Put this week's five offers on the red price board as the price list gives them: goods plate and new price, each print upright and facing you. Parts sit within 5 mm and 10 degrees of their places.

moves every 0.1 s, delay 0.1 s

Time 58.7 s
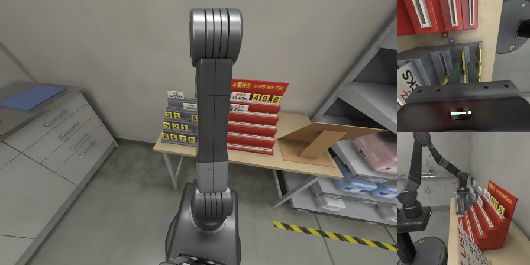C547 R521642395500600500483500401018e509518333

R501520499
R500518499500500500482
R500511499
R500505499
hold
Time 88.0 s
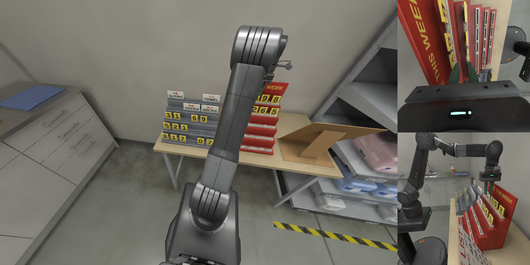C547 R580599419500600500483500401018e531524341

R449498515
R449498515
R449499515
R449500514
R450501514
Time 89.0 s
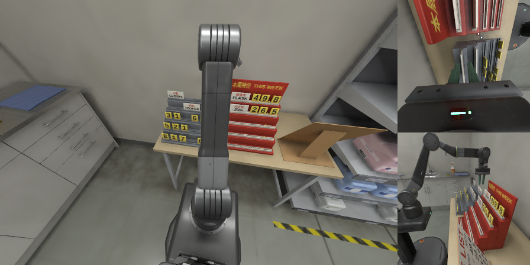C547 R527602435500600499483500401018e511525346

R485515504
R494512501
R498507499
hold
hold
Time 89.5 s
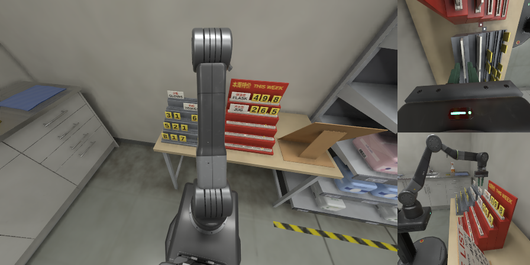C547 R521608437500600500483500401018e509527348

hold
hold
R501499499
R502499499
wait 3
R500508499
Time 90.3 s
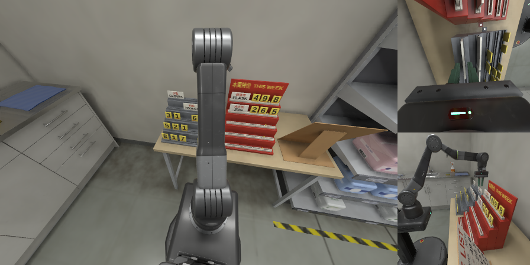C547 R521608437500600500483500401018e509527348

R501517498
R501520499
R500518499501500500482
R500511499
R500504499
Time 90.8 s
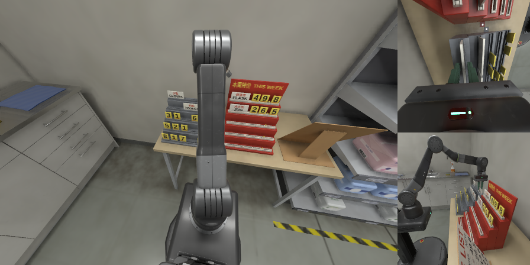C547 R521617437500600500483500401018e509528350

hold
hold
hold
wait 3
R500491499
R500481498
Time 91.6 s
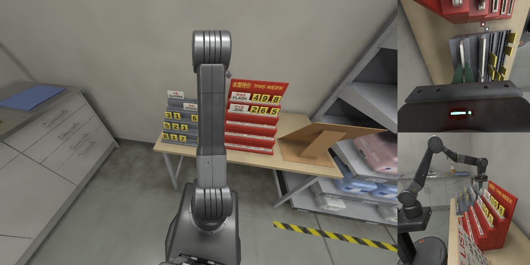C547 R522617437500600500483500401004e509528349

R502471496
R506466494
R515471487
R525479480
R535489471
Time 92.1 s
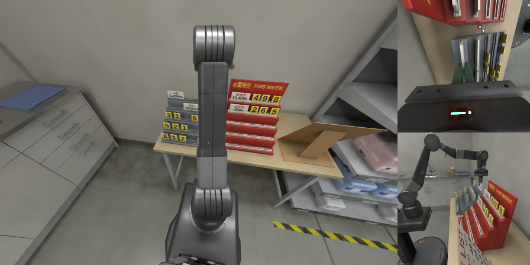C547 R526603433500600500483500401004e512523342

R541497466
R543504464
R543509464
R540517465
R537524468
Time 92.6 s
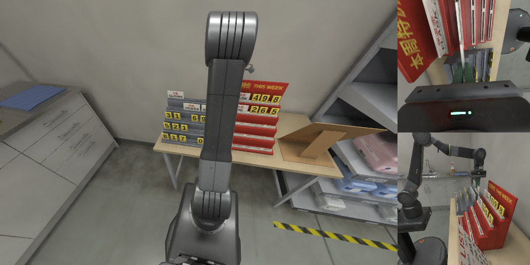C547 R548604415499600501483501401004e519517331

R530533475
R522540481
R513541488
R506536493
R502527497
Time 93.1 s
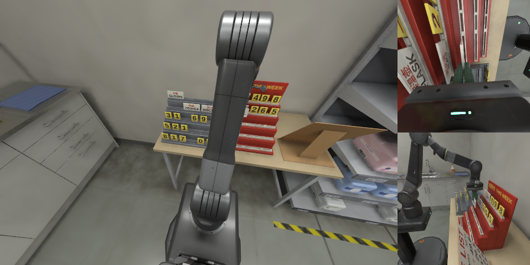C547 R560624405500600500483500401004e524519334

R500517499
R500508499
hold
hold
R499498499
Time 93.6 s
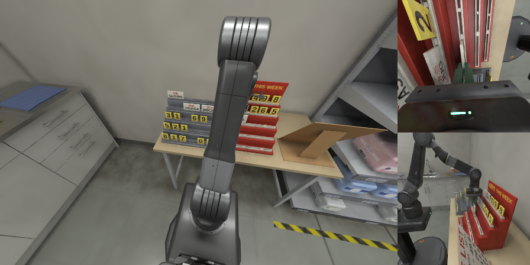C547 R561631405500600500483500401004e525520336

hold
hold
hold
R499499499
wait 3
R499500500
R499502500
R500504499
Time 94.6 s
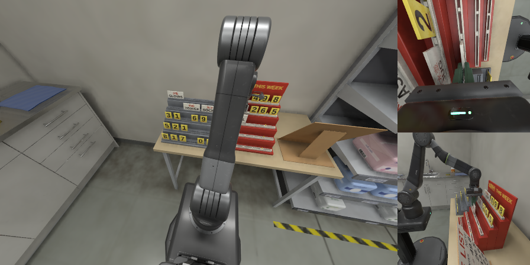C547 R560631405500600500483500401004e525520336

R500505499
R500505499
R499505499
R500505499
R500505499
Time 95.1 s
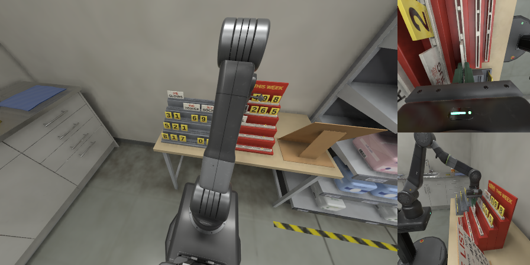C547 R560634405500600500483500401004e526521338

R500504499
R499502499500500500514
hold
hold
hold
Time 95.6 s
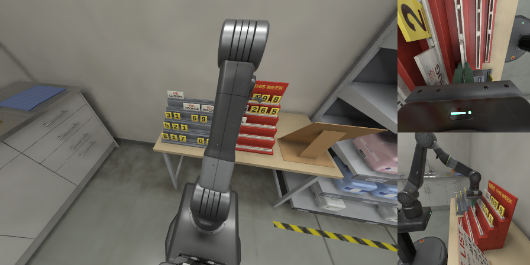C547 R560635405500600500483500401004e526522339

hold
hold
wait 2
R500492499
R500484499
R499473499
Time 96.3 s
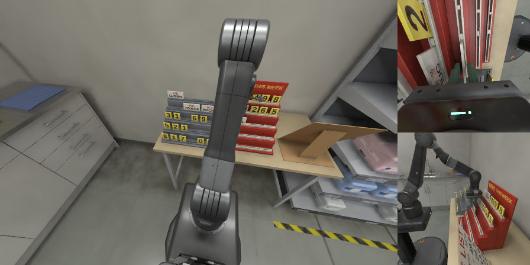C547 R561632405500600500483500401018e525521337

R496466499
R490467499
R484476499
R476488499
R467498499
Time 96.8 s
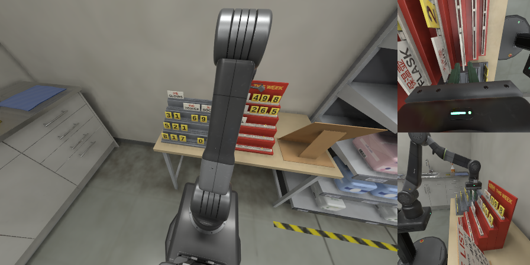C547 R554619405500600500483500401018e521517330

R458505498
R452509498
R449511497
R449511497
R449511498
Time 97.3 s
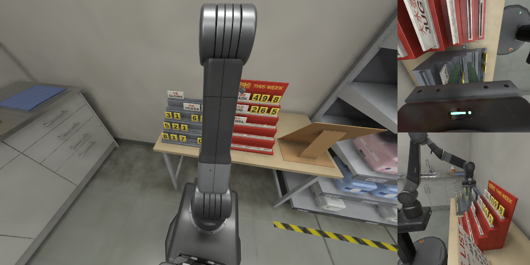C547 R529624404500600500483500401018e512515328

R449511498
R449511498
R449511497
R450512498
R451513498
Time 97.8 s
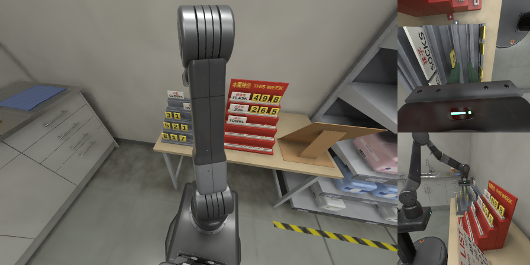C547 R501630404500600500483500401018e502516329

R453515498
R455516498
R463516498
R473515498
R484513499
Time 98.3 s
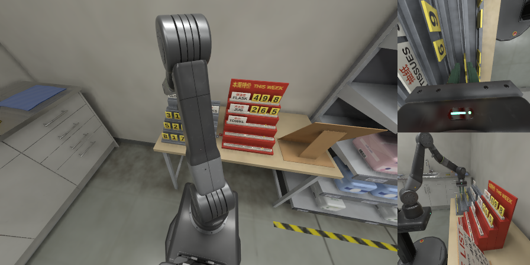C547 R480639403500600500483500401018e492520333

R493511499
R498506499
hold
R501500499
hold
hold
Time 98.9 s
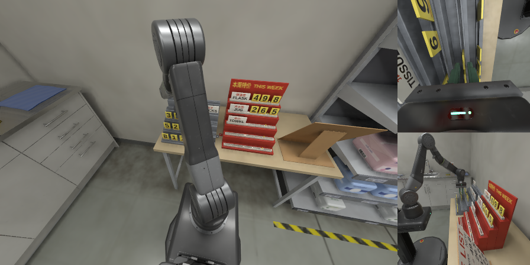C547 R478642403500600500483500401018e490521335

hold
hold
R502499499
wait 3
R500508498
R500516498
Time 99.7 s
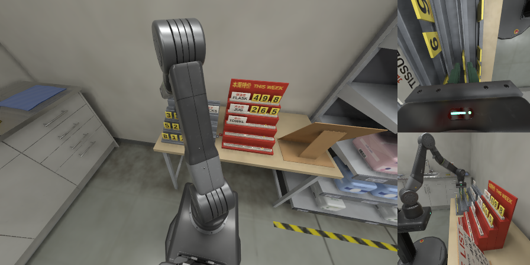C547 R478643403500600500483500401018e490522336

R500519499
R500517499500500500482
R501511499
R501504499
R501501499
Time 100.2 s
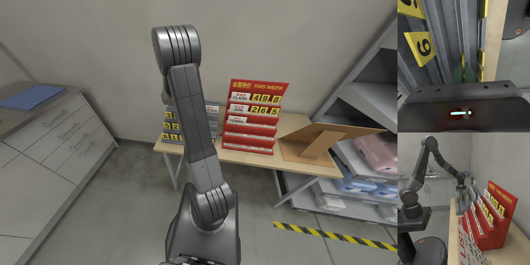C547 R478651403500600500483500401004e488525340

hold
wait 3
R500493499
R501484499
R502471499
R505462498
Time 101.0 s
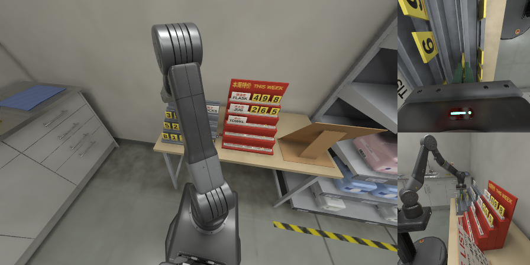C547 R478644403500600500483500401004e490522336

R512458498
R521460498
R531464499
R539468499
R546474498
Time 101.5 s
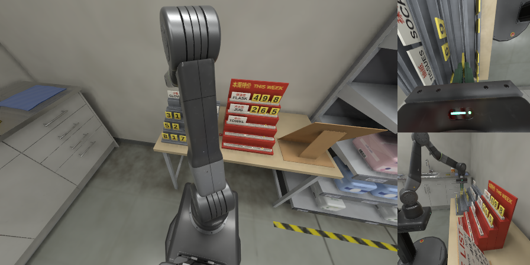C547 R491624403499600500483500401004e499515325

R549479498
R551484498
R552488498
R553491498
R553493498
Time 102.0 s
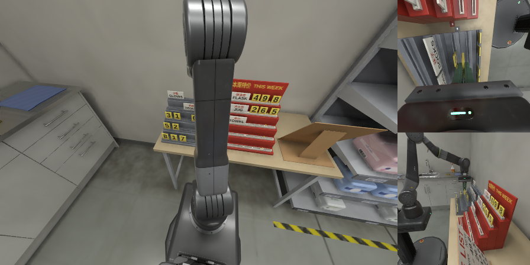C547 R518616402499600500483500401004e509513321

R553495499
R553496499
R553496498
R553496497
R553495498
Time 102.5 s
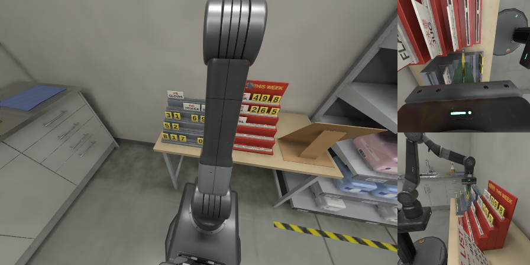C547 R547614401499600500483500401004e518514324

R553496498
R552496498
R549496499
R543499498
R536505498
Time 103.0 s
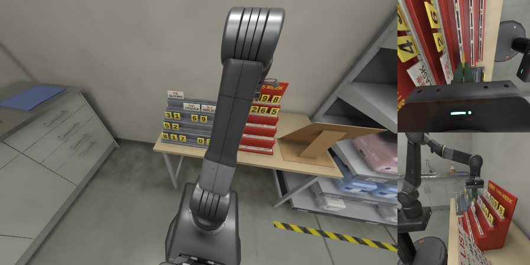C547 R574613401499600500483500401004e528517329

R527517499
R519527499
R511532499
R505531499
R501523499
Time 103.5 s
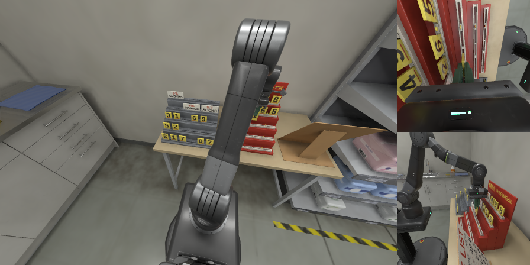C547 R583626401500600500483499401004e535522336

R500515499
R499507499
R499502499
hold
hold
hold
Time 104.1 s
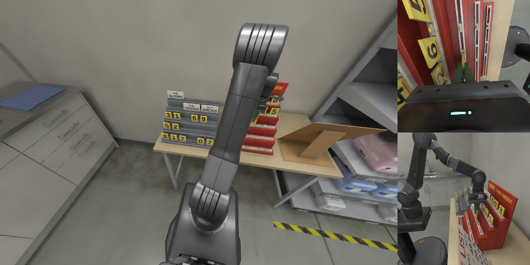C547 R583631401500600500483500401004e536523338

hold
R498499499
R498499500
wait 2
R499499499
hold
R499500499
R499501499
